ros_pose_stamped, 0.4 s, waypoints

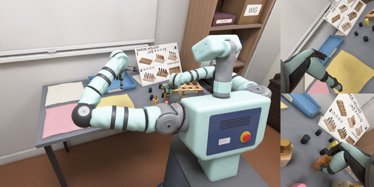R 512 38 59, 0 0 -100, 99 -17 0, 26, tips 13 20 104, 18 58 105, 4 58 105. L 450 364 231, 0 0 -100, -100 0 0, 81, tips 13 10 103, 18 -89 104, 3 -89 105. Base. Camera -341 476 707, 79 -23 -56, -25 -97 4
right_pose: {position: {x: 0.5117, y: 0.0377, z: 0.0589}, orientation: {x: 0.763, y: 0.646, z: -0.002, w: 0.001}}
right_gripper: {position: 0.0255}
right_thumb: {thumb_x: 0.0126, thumb_y: 0.0199, thumb_z: 0.1043}
right_index: {index_x: 0.0176, index_y: 0.0576, index_z: 0.1054}
right_middle: {middle_x: 0.0035, middle_y: 0.0585, middle_z: 0.1050}
left_pose: {position: {x: 0.4505, y: 0.3644, z: 0.2308}, orientation: {x: 0.707, y: -0.707, z: 0.000, w: 0.001}}
left_gripper: {position: 0.0806}
left_thumb: {thumb_x: 0.0127, thumb_y: 0.0103, thumb_z: 0.1033}
left_index: {index_x: 0.0178, index_y: -0.0890, index_z: 0.1043}
left_middle: {middle_x: 0.0034, middle_y: -0.0895, middle_z: 0.1053}
base: {forward: 0.0000, left: 0.0000, turn_left: 0.000}

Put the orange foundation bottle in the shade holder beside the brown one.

right_pose: {position: {x: 0.5110, y: 0.0378, z: 0.0677}, orientation: {x: 0.763, y: 0.646, z: -0.002, w: -0.001}}
right_gripper: {position: 0.0105}
right_thumb: {thumb_x: 0.0135, thumb_y: 0.0354, thumb_z: 0.1006}
right_index: {index_x: 0.0176, index_y: 0.0466, index_z: 0.1024}
right_middle: {middle_x: 0.0035, middle_y: 0.0515, middle_z: 0.1030}
left_pose: {position: {x: 0.4504, y: 0.3639, z: 0.2310}, orientation: {x: 0.707, y: -0.707, z: 0.000, w: 0.000}}
base: {forward: 0.0002, left: 0.0006, turn_left: 0.001}
